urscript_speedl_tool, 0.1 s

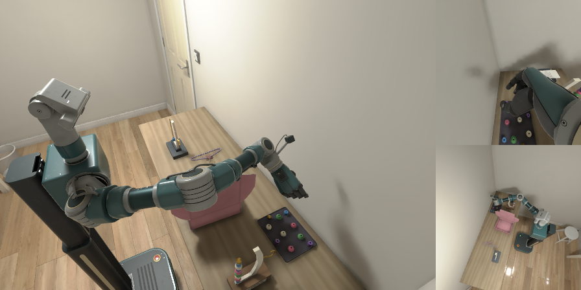R 290 701 551, 65 76 10, 16 -1 -99, 18, tips 15 24 124, 15 70 125, 7 44 74, -10 40 66, -22 39 60. Base. Camera 1000, -2 65 76, 100 4 0

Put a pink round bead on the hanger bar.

speedl(in_tool([-0.052, 0.093, 0.078, 0.01, 0.05, 0.02]), a=5)
rq_move(207)
set_thumb([0.000, 0.000, 0.000])
set_index([0.000, 0.000, 0.000])
set_middle([0.000, 0.000, 0.000])
set_ring([0.000, 0.000, 0.000])
set_little([0.000, 0.000, 0.000])
set_base([0.000, 0.000, 0.00])
